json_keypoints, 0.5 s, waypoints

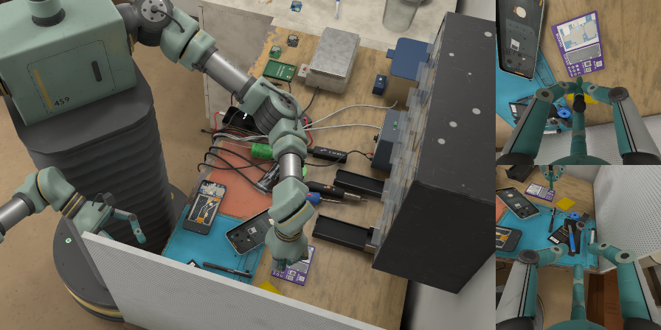R 411 -30 141, 71 50 -50, 49 -86 -15, 36, tips 0 -26 146, 23 13 147, -22 12 146. L 586 275 89, 0 0 -100, 56 83 0, 6, tips 0 14 146, 10 -5 147, -8 -3 146. Base. Camera 1015 -79 1259, -50 29 -82, 48 87 1
{"right": {"points": [326.3, -89.3, 201.6, 397.5, -6.0, 145.4, 424.9, -53.6, 137.1], "thumb": [0.0, -25.9, 146.5], "index": [22.8, 13.1, 146.8], "middle": [-21.7, 12.5, 146.2]}, "left": {"points": [586.1, 274.7, 209.1, 593.2, 285.8, 89.1, 578.5, 264.0, 89.1], "thumb": [0.0, 14.1, 146.2], "index": [9.7, -4.6, 146.8], "middle": [-7.9, -3.5, 145.8]}, "base": [0.0, 0.0, 0.000]}

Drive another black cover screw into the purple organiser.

{"right": {"points": [326.1, -89.2, 201.5, 397.3, -5.8, 145.4, 424.9, -53.6, 137.0], "thumb": [0.0, -25.4, 146.1], "index": [22.3, 13.2, 146.2], "middle": [-20.9, 12.4, 145.9]}, "left": {"points": [588.8, 277.8, 218.5, 599.7, 293.6, 98.6, 578.6, 262.6, 98.4], "thumb": [-1.0, -13.8, 128.2], "index": [-11.3, 13.4, 128.8], "middle": [12.2, 14.6, 127.7]}, "base": [-0.1, 0.2, 0.001]}
